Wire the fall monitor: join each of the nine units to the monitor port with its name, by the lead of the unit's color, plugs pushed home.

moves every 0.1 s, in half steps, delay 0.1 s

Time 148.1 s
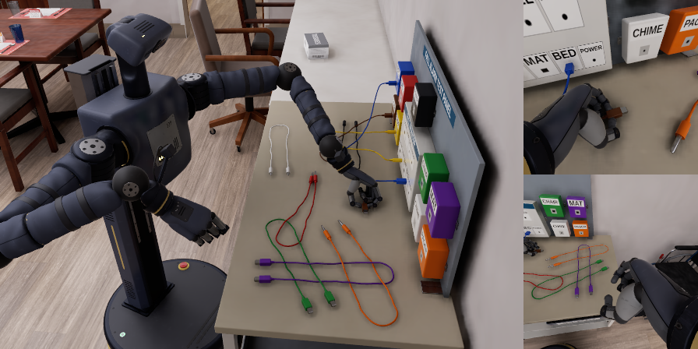C535 R465679456526587543585500447014t518526607i518567608m506543575r490540567l479539559e356662428 L571736538497587450400500506005t518468607i518440609m506457574r490460566l478461560e516664632

L500500500t504473481i506525478m500500497l501500497
L500494500t503473483i506525481m500500497r500500497l501500497
L500488500t502477486i505522485m500500497r500500497l501499497
L500478500t501482489i504519488m500500497
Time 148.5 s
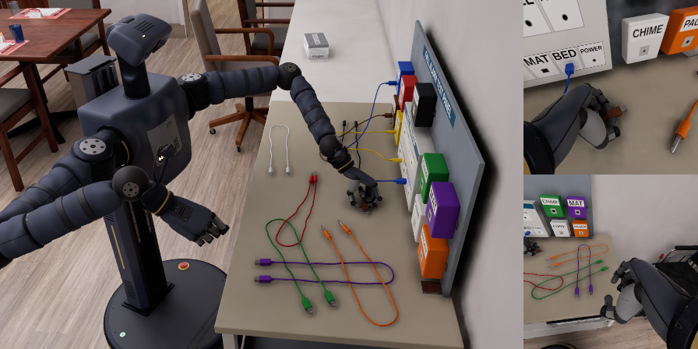C535 R465679456526587543585500447014t518526607i518567608m506543575r490540567l479539559e356662428 L571735538497587450400500506004t519467607i518440608m506457570r490460562l479461556e516664632

L500468500t500483490i503517489m500500497r500500497l500500498
L500452500i504517489m500500497r500499497l500500498
L500440500e494464511
L500430500m500500497r500499498l500499498e495458506
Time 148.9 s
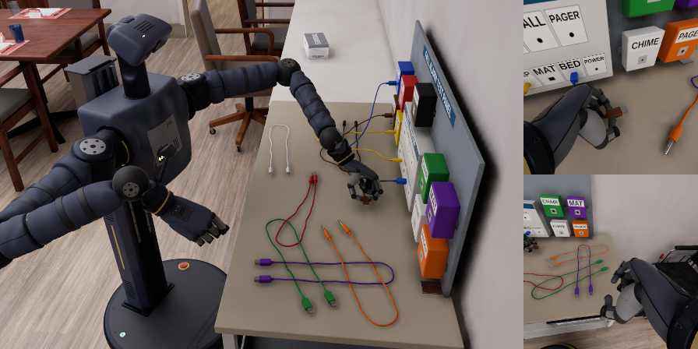C535 R465679456526587543585500447014t518526607i518567608m506543575r490540567l479539559e356662428 L571727538497586450400500506004t518467607i518440609m506457566r490460559l479460553e516660633

L499434502
L500458500
L500486500m500499499r500499499l500499499
hold
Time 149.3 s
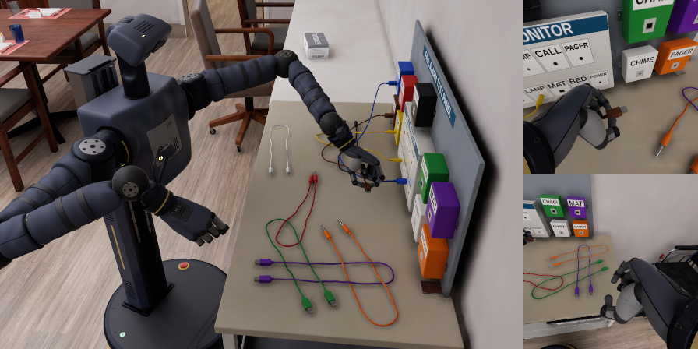C535 R464679456526587543585500447014t518526607i518567608m506543575r490540567l479539559e356662428 L571716539497587450400500506004t518467607i518440609m506457564r490459557l478459552e515654635

L500500500
L500494500m500499499r499499499
L500466500
L500436500500498500500
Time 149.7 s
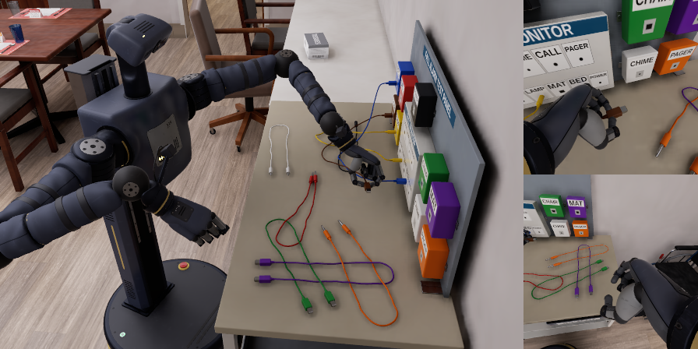C535 R465679456526587543585500447014t518526607i518567608m506543575r490540567l479539559e356662428 L571715539497587450400500506005t518467607i518440609m506455563r490458556l478459551e515653635

L499414502500488500500
L497402500500478500500e493458500
L496388499500464500500e495444484
L497378500501452498500t502482489i504519487r500499500e496438472
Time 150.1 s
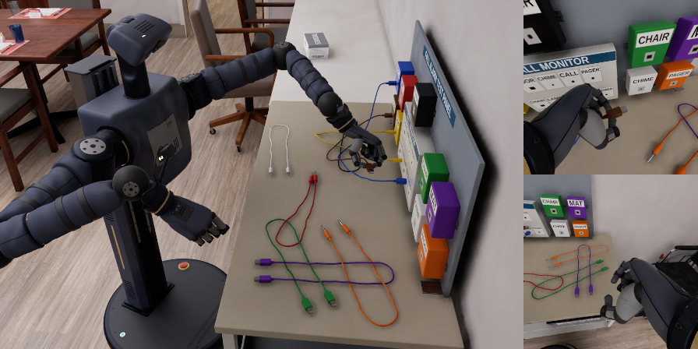C535 R465679456526587543585500447014t518526607i518567608m506543575r490540567l479539559e356662428 L571696539503586450400500494005t518467607i518440609m506455563r489458556l478458551e513647636

L500378517501446498500t502478487i505522485e492440474
L504392538501444498500t503475484i506524482e488446483
L513434577501444498500t503472480i506527478e485468506
L518482606501446498500t503470477i507529475e486492529
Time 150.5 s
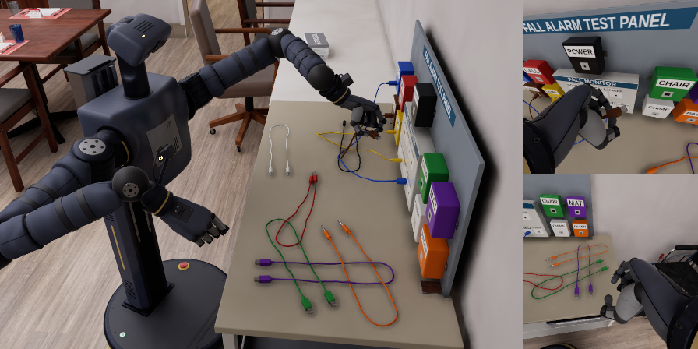C535 R464679456526586543585500447014t518526607i518567608m506543575r490540567l479539559e356662428 L572671545524586455410502456005t519467607i518440609m506455563r490457556l478458551e511634632

L523516620501446498500t504468474i508531472e487508538
L525530621501446498500e489514534
L524534618501444498500t504468474i508532471e492518531
L526538612501444498500i509533470e496520522
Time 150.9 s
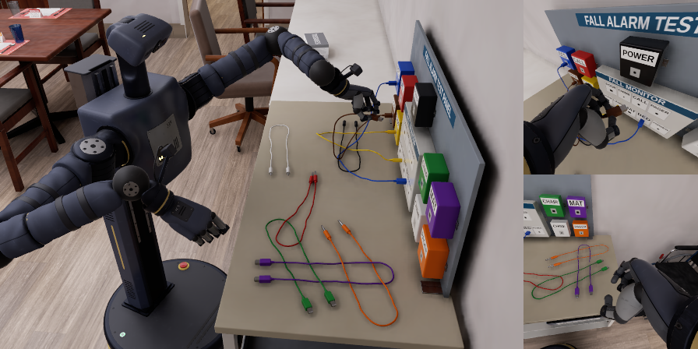C535 R465679456526587543585500447014t518526607i518567608m506543575r490540567l479539559e356662428 L577674571540586469435503424004t519465606i518438609m506455563r490457556l478458551e508635639

L540556597503446500500e508522499
L554572575503448500500e521524476
L560576540503456500500e531522448
L559574511503466500500e535524434
